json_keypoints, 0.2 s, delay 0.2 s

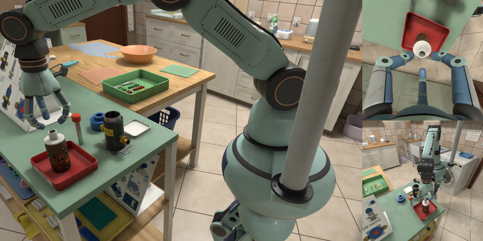R 580 242 1026, -1 0 -100, -88 48 1, 41, tips 0 -29 146, 24 14 146, -25 14 146. Base. Camera 52 662 1391, 26 -81 -52, -94 -34 5
{"arm": {"points": [581.0, 241.7, 1145.9, 606.9, 227.5, 1025.6, 553.4, 256.8, 1026.1], "thumb": [0.0, -29.0, 146.3], "index": [24.4, 14.1, 146.5], "middle": [-24.6, 14.1, 146.5]}, "base": [0.0, 0.0, 0.000]}

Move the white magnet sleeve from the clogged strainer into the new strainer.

{"arm": {"points": [581.6, 241.0, 1135.2, 608.1, 226.9, 1015.0, 554.0, 256.6, 1015.4], "thumb": [0.0, -29.3, 146.4], "index": [24.2, 13.8, 145.8], "middle": [-24.5, 13.9, 145.9]}, "base": [-0.2, 0.0, 0.000]}
